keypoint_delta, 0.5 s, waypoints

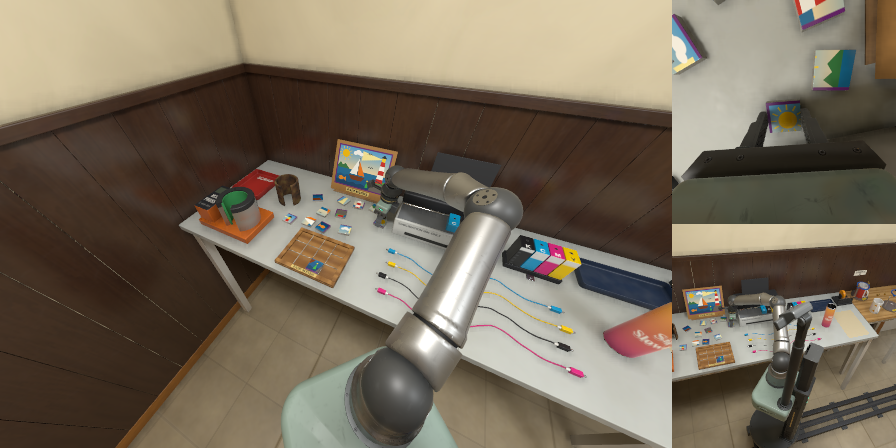R 189 658 678, -9 99 6, 57 0 82, 47. Base. Head -21 45. Camera 678, 0 71 71, 100 0 0

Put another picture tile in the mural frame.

R461461488499501518504501490 B500500500
